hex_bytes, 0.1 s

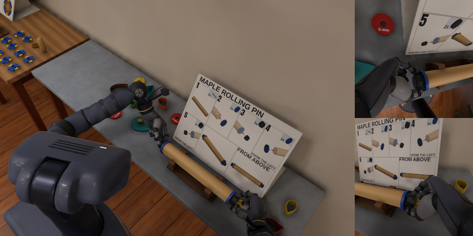R 200 935 431, -48 70 53, 67 -9 74, 18, tips 14 22 124, 15 67 124, 6 44 71, -10 40 63, -21 39 56. L -60 938 668, 15 45 -88, -41 -78 -47, 18, tips 17 -23 124, 23 -69 126, 7 -44 71, -10 -40 63, -21 -39 56. Base. Camera 1795, 0 76 65, 100 0 0

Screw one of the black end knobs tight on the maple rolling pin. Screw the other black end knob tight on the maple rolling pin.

80080080083380A838F758008008008008008008008008008008008008008008008018067FF8467FF838F818008008008008008008008008008008008008007F97F4800800800
